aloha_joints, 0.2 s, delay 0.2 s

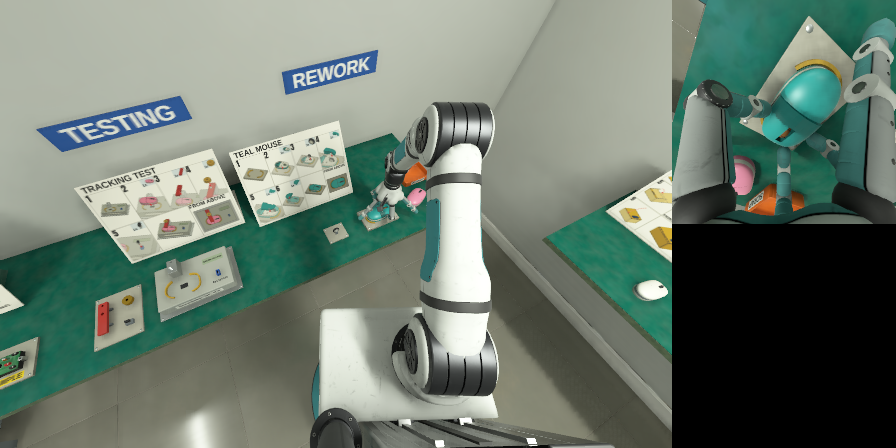R joints 3 51 94 0 35 -10, 624 -27 34, 0 0 -100, 99 12 0, 55, tips 0 -36 137, 109 -35 133, 21 30 137, -20 28 136, -113 -36 129. Torso joints 787. Base. Camera 14 185 870, 54 -1 -84, -2 -100 0
[0.049, 0.892, 1.639, 0.004, 0.611, -0.168, 0.35, 0.000, -0.036, 0.137, 0.109, -0.035, 0.133, 0.021, 0.030, 0.137, -0.020, 0.028, 0.136, -0.113, -0.036, 0.129, 0.787, 0.000, 0.000, 0.000]

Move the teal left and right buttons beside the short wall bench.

[0.048, 0.892, 1.639, 0.004, 0.611, -0.167, 0.24, 0.000, -0.030, 0.137, 0.107, -0.034, 0.135, 0.016, 0.022, 0.136, -0.016, 0.024, 0.136, -0.106, -0.034, 0.134, 0.787, 0.000, 0.000, 0.000]
